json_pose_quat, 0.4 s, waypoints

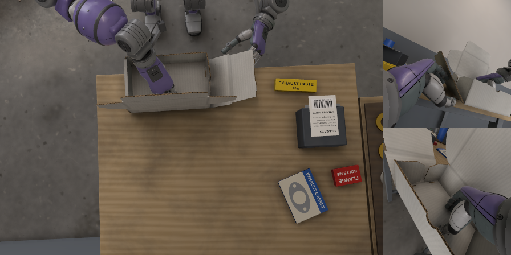R 498 -2 818, 0 0 -100, 88 48 0, 48, tips 14 15 125, 21 78 126, 4 78 125, -12 78 122. L 426 194 830, 46 -86 -24, -79 -27 -55, 51, tips 15 -15 124, 21 -81 125, 4 -79 125, -12 -80 122. Base. Camera 759 74 2057, -10 0 -99, 4 100 -1
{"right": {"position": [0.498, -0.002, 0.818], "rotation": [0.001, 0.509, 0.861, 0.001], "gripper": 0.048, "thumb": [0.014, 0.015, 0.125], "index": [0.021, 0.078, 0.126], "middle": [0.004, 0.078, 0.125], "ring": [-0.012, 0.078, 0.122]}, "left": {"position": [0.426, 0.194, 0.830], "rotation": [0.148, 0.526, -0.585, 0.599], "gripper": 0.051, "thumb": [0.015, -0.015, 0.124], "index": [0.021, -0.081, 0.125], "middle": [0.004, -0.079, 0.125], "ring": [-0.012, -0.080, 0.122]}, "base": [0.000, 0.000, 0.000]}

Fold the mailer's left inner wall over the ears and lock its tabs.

{"right": {"position": [0.497, -0.003, 0.807], "rotation": [0.002, 0.509, 0.861, 0.000], "gripper": 0.033, "thumb": [0.018, 0.021, 0.125], "index": [0.021, 0.079, 0.126]}, "left": {"position": [0.442, 0.211, 0.834], "rotation": [0.054, 0.444, -0.675, 0.587], "gripper": 0.052, "thumb": [0.015, -0.015, 0.125], "index": [0.022, -0.082, 0.126]}}
